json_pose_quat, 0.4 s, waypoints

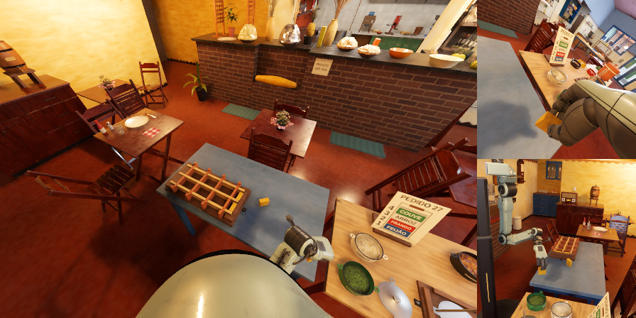R 263 -347 107, 0 -1 -100, -7 -100 1, 16, tips 20 38 148, 30 72 150, 8 72 150, -14 49 72. Base. Head -7 46. Camera 110 -10 887, 69 -8 -72, -12 -99 0
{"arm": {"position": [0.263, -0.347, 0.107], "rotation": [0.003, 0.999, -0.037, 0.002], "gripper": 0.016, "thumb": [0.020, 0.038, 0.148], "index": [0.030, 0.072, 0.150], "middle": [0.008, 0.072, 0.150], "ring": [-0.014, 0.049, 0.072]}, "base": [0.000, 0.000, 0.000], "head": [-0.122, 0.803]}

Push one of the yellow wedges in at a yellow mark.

{"arm": {"position": [0.302, -0.316, 0.154], "rotation": [0.005, 0.994, 0.106, 0.001], "gripper": 0.001, "thumb": [0.022, 0.060, 0.141], "index": [0.029, 0.060, 0.146], "middle": [0.007, 0.061, 0.145], "ring": [-0.014, 0.051, 0.068]}}
